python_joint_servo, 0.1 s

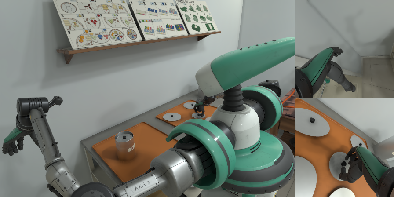R joints 87 88 -98 102 -124 42 -131, 504 -482 16, 3 -1 -100, 95 -31 3, 15, tips 17 25 107, 18 68 108, 6 43 74, -10 40 66, -21 39 60. L joints 75 88 -39 90 69 -87 29, 470 575 292, 1 0 -100, -85 -53 -1, 96, tips 15 21 118, 21 -114 119, 4 -115 120, -12 -115 117, -28 -112 97. Torso joints 239. Base. Camera -188 558 664, 73 -58 -37, -64 -76 -7
right.servo_j([1.526, 1.544, -1.703, 1.783, -2.157, 0.740, -2.286])
right.gripper.move(0.015)
right.move_thumb(0.017, 0.025, 0.107)
right.move_index(0.018, 0.068, 0.108)
right.move_middle(0.006, 0.043, 0.074)
right.move_ring(-0.010, 0.040, 0.066)
right.move_little(-0.021, 0.039, 0.060)
left.servo_j([1.313, 1.529, -0.672, 1.573, 1.211, -1.519, 0.507])
left.gripper.move(0.096)
left.move_thumb(0.015, 0.021, 0.118)
left.move_index(0.021, -0.114, 0.119)
left.move_middle(0.004, -0.115, 0.120)
left.move_ring(-0.012, -0.115, 0.117)
left.move_little(-0.028, -0.112, 0.097)
torso.move(0.239)
base.move(0.000, 0.000, 0.000)

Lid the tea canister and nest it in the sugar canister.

right.servo_j([1.522, 1.541, -1.706, 1.779, -2.162, 0.734, -2.281])
right.gripper.move(0.011)
right.move_thumb(0.017, 0.030, 0.107)
right.move_index(0.018, 0.063, 0.108)
right.move_middle(0.006, 0.043, 0.073)
right.move_little(-0.021, 0.040, 0.060)
left.move_little(-0.028, -0.113, 0.096)
